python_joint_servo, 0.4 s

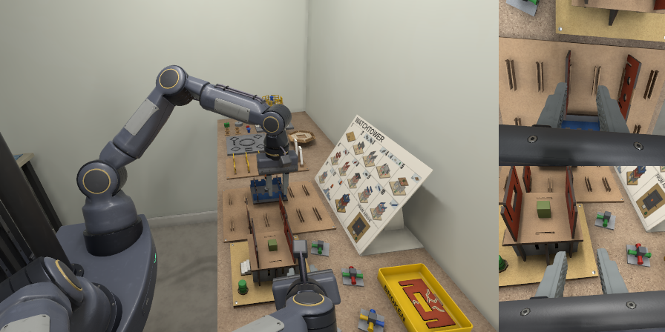R joints 54 52 58 94 -6 44 83, 538 -162 128, 24 81 -53, 97 -16 18, 33. L joints 4 46 29 74 -41 76 -61, 557 125 146, 0 -1 -100, -100 8 0, 33. Torso joints 537. Base. Camera 391 -558 627, 11 87 -49, 98 -16 -7
right.servo_j([0.936, 0.914, 1.015, 1.632, -0.101, 0.768, 1.443])
right.gripper.move(0.033)
left.servo_j([0.061, 0.805, 0.515, 1.290, -0.713, 1.325, -1.060])
left.gripper.move(0.033)
torso.move(0.537)
base.move(0.000, 0.000, 0.000)

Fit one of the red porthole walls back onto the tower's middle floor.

right.servo_j([1.112, 1.120, 1.118, 1.805, 0.056, 0.856, 1.312])
left.servo_j([0.139, 0.892, 0.476, 1.233, -0.752, 1.253, -1.153])
